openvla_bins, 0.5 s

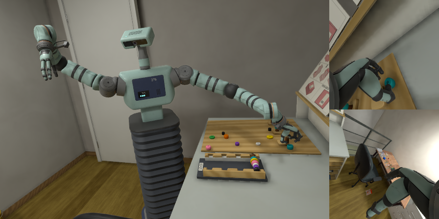R -472 -141 859, 13 95 28, 19 26 -95, 81, tips 13 -10 103, 18 89 104, 3 90 105. L 615 165 997, 13 95 29, -99 13 2, 20, tips 14 -16 91, 14 -62 91, 5 -37 62. Base. Camera 565, -13 -95 -29

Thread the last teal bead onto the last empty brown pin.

128 128 128 128 128 128 255 128 128 128 128 128 128 128 128 128 129 128 129 128 128 128 64 128 128 128 128 128 128 128 128 128 128 128 128
